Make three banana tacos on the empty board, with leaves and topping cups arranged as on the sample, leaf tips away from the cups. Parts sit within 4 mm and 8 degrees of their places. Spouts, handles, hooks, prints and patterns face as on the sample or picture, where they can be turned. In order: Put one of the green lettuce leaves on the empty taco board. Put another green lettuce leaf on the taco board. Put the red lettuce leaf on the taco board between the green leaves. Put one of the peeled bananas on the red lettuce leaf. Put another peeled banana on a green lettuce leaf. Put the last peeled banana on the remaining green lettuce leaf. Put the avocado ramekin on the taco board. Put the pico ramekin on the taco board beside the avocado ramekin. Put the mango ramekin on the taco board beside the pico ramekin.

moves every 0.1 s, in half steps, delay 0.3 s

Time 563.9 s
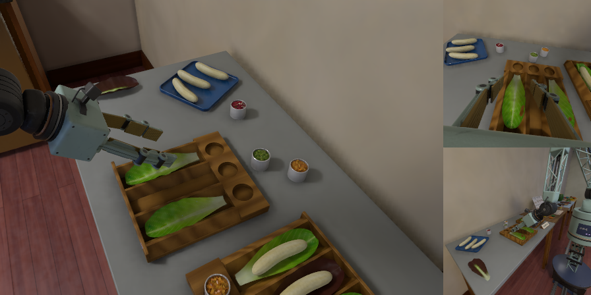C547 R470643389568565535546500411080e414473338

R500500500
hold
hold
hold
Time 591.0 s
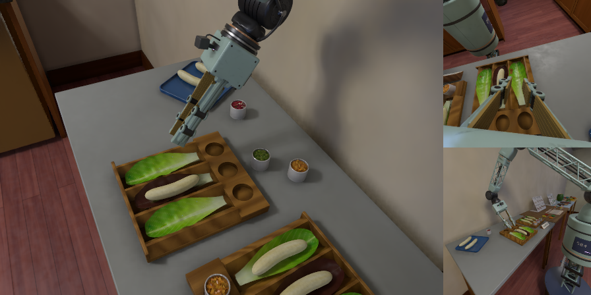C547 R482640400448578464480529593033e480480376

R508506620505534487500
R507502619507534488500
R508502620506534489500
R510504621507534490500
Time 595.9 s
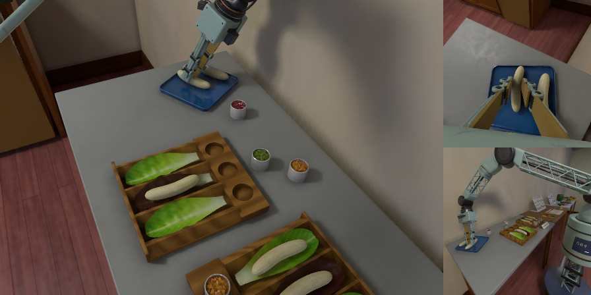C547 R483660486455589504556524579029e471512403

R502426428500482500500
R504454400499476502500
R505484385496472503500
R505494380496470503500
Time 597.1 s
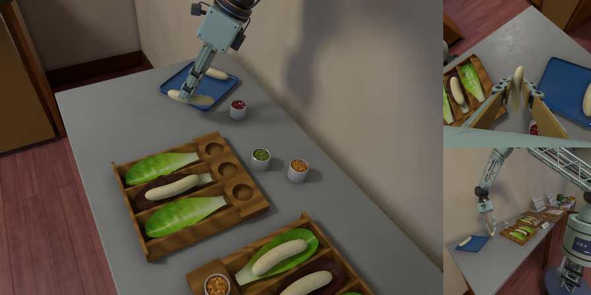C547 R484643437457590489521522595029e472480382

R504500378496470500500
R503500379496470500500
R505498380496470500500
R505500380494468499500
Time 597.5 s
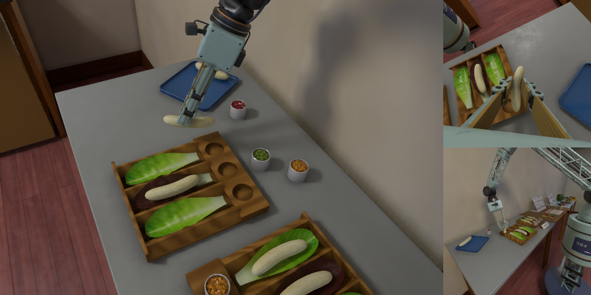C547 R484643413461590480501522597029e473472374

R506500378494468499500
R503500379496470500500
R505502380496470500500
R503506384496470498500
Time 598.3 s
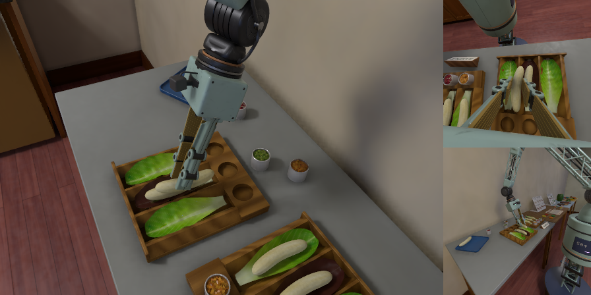C547 R486644364472590467463522590029e475460358

R502508496
hold
R500500500
hold
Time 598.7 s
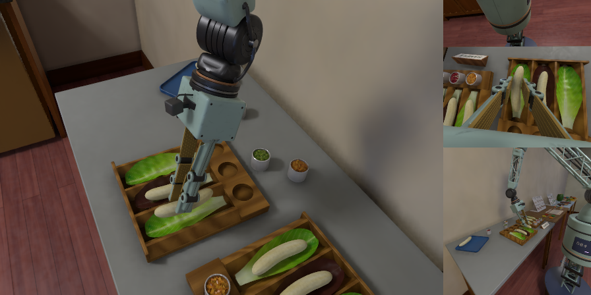C547 R486647355475590463456523587029e477461357

hold
hold
R500504500
R500512500
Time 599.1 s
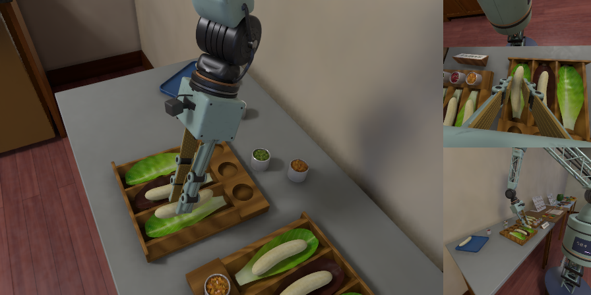C547 R486648355476589462456524586029e477461358

R500526500
R500534500
R500532500500502500500
R500522500
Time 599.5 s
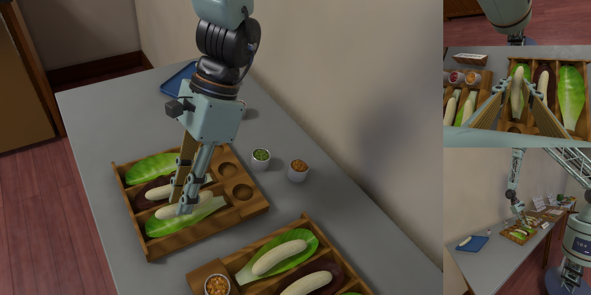C547 R486649355476589462456524586029e478462358

R501514498
R500508500
R500502500
hold
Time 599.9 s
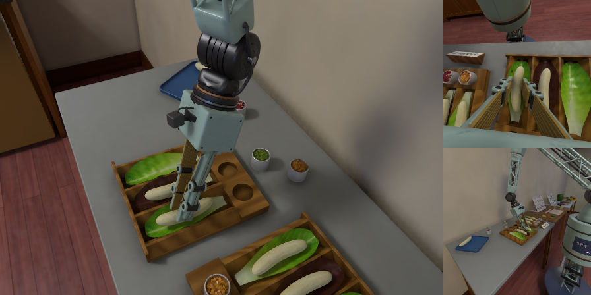C547 R486655355475589462456524587029e481467361

hold
R500500500500500500504
hold
hold
hold
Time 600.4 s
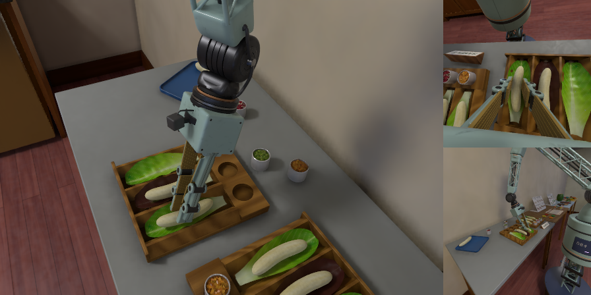C547 R486656355475589462456524587029e482468362

hold
hold
hold
R500484500503500499500
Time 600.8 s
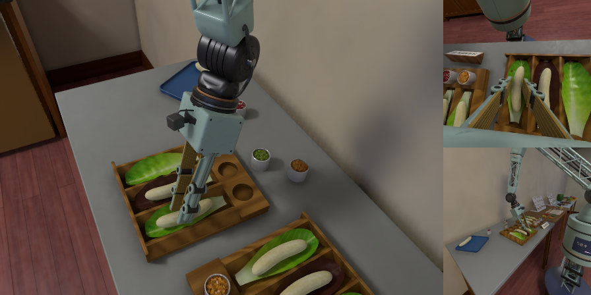C547 R486656355475589462456524587033e482468362

R501466503504498497500
R501438519506490497500
R502428539508480498500
R501438557506470501500
R501464566503464506500
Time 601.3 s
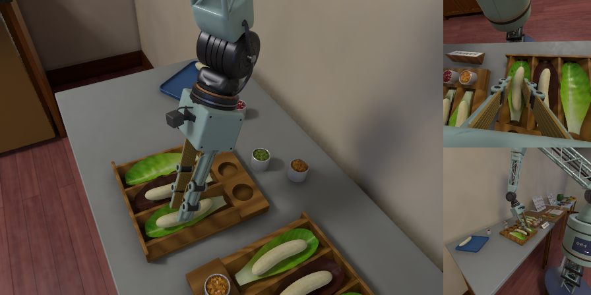C547 R486653355476590464456523587033e480465360

R504488577500462509500
R502496576499462511500
R503500579499462511500
R502502581499460511500
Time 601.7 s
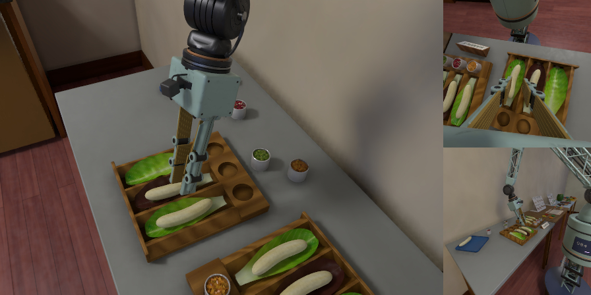C547 R487641365483592464441519578033e469456359

R501502582501460512500
R501502582502462510500
R504502582502462510500
R502502585500462509500
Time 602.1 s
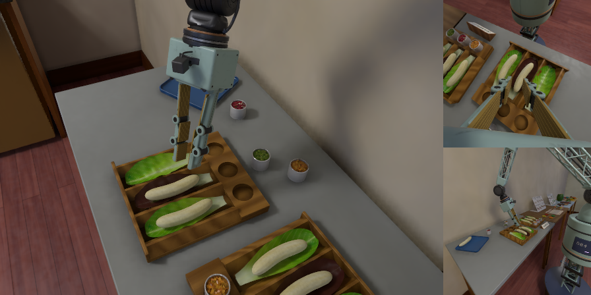C547 R488640381486590459420515559033e464461369

R503502588500462509500
R503502588499462511500
R505502589501462512500
R504502590501462512500
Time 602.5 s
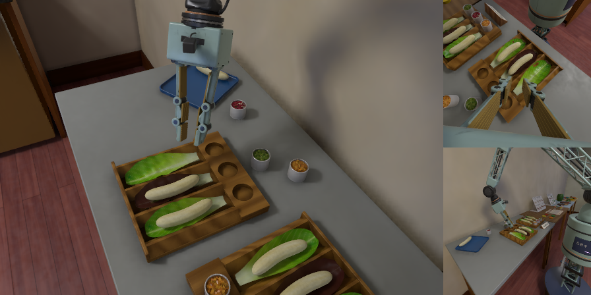C547 R488640398491589455406508534033e459468380

R503502592500462509500
R504502595500462509500
R503504597499462511500
R505502598499462511500
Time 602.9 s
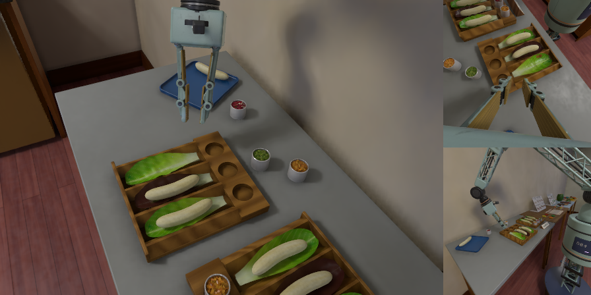C547 R489640417496588452400500508033e455476390

R504504599499462511500
R504502602500462509500
R506504603500462509500
R505502605500462509500
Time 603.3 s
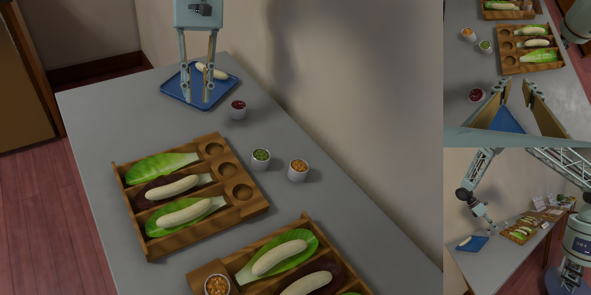C547 R490640436502587450402491481033e451487400

R505502609502462510500
R504502611502460510500
R505504614500460509500
R505506614501462507500
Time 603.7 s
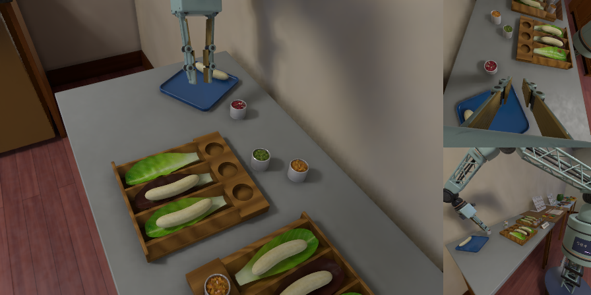C547 R491640458508586450412483456033e447501410

R507512615503462506500
R507518606504464505500
R505526589505472503500
R504530565504480502500
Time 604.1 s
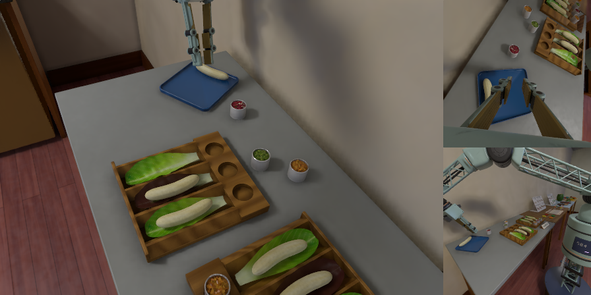C547 R492640481514587452428476434033e443520419

R506524540504488500500
R504518522
R502508508504498497500
hold
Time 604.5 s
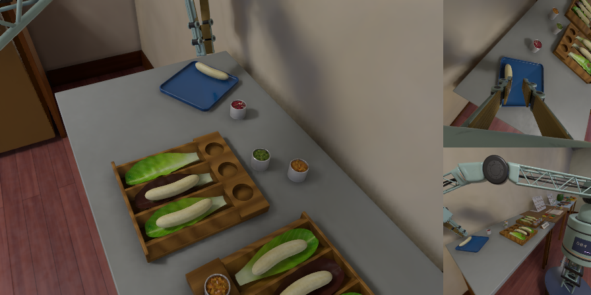C547 R492644499519588457444474421033e441543426

hold
hold
hold
R506506497500500500504
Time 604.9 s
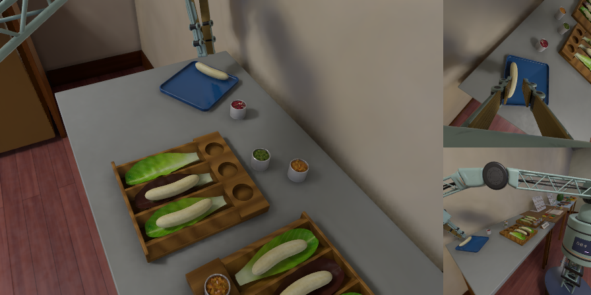C547 R493646502521589459446475420033e440546427

R514516491
R526536485
R533548481
R527550483
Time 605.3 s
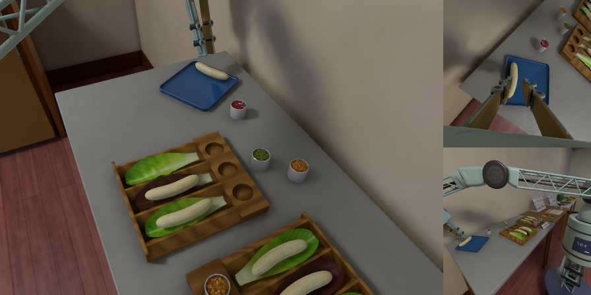C547 R493647502521589459446476419033e440545427

R515540490
R505526498503500499500
R502516501
R500506500
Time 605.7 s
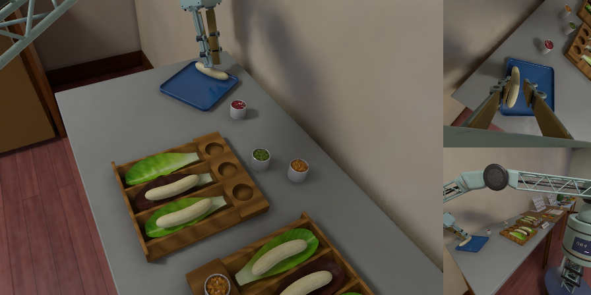C547 R499655498521588458446475420037e444548426

hold
hold
hold
R500500500500500500494
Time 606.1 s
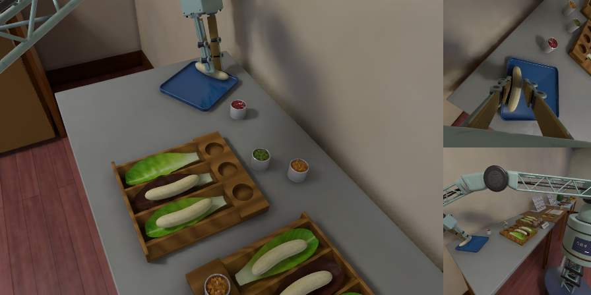C547 R500659498521589459446476420037e445549426

hold
hold
hold
hold
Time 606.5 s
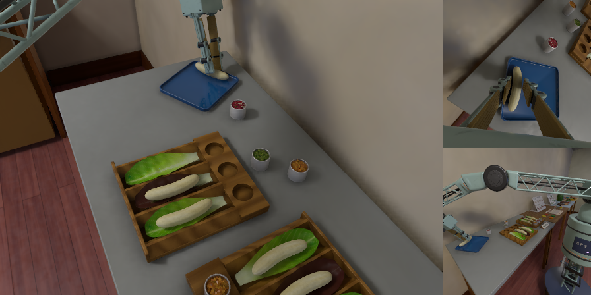C547 R499659498521589459446476419037e445549426

hold
hold
R500500500500500500497
hold
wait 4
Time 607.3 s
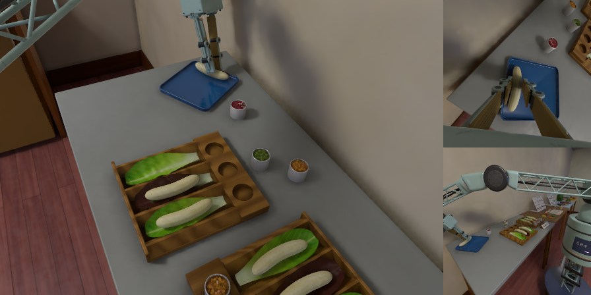C547 R500659498521589459446476419030e445549426

R500484500
R499466497500498500500
R496436486500496500500
R493418476500492500500
R489426458500488500500
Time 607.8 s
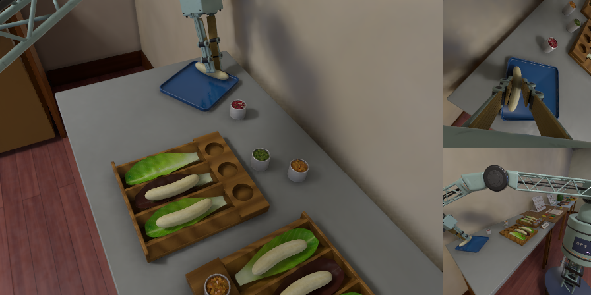C547 R500659498521589459446476419028e445548426

R485454442500484500500
R484476432499482502500
R481484424499478502500
R477488415499476502500
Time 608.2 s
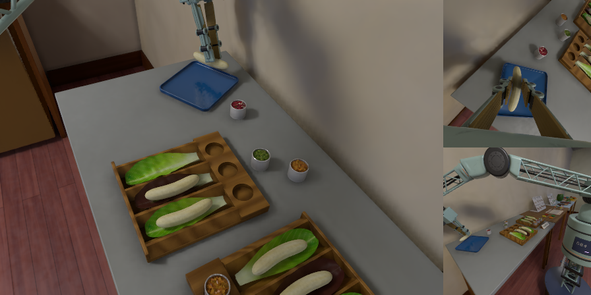C547 R498645493524589461450477416028e442527422

R474494404499474502500
R474496396499472502500
R472496390496472503500
R472498387496470503500
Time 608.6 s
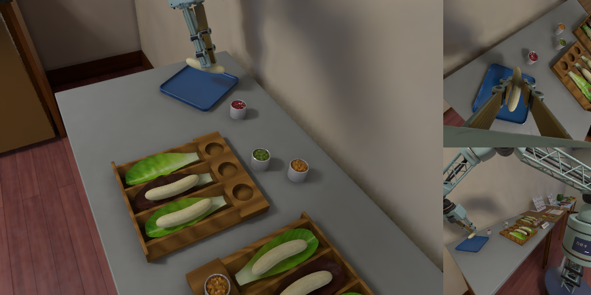C547 R494642478530589466464477409028e438502413

R472498387496470503500
R472498387496470503500
R471496389496472503500
R473498388495472502500
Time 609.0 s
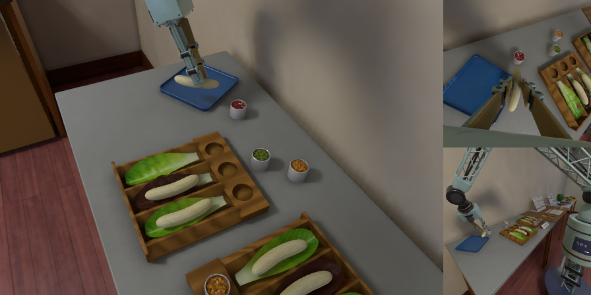C547 R489642456537589474485478404028e433480402

R474498387495472502500
R473498388495472502500
R474498391495472502500
R476498396496474500500
